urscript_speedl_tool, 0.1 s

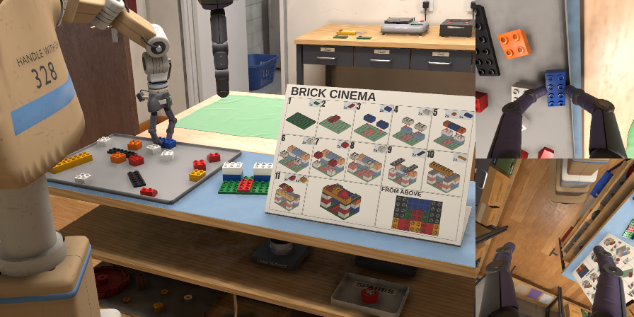R -33 184 825, 0 100 0, -6 0 100, 126, tips 0 -74 146, 0 74 147. L -253 565 1683, 1 100 1, 54 -1 84, 27, tips 0 24 145, 0 -20 146. Base. Camera 594, -2 36 93, 100 5 0

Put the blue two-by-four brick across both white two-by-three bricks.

speedl(in_tool([-0.002, 0.005, 0.000, 0.00, 0.00, 0.00]), a=5) # right
rq_move(0) # right
set_thumb([0.000, 0.000, 0.000]) # right
set_index([0.000, 0.000, 0.000]) # right
speedl(in_tool([0.002, 0.006, -0.040, 0.00, 0.00, 0.00]), a=5) # left
rq_move(235) # left
set_thumb([0.000, -0.060, -0.046]) # left
set_index([0.000, 0.074, -0.068]) # left
set_base([0.000, 0.000, 0.00])
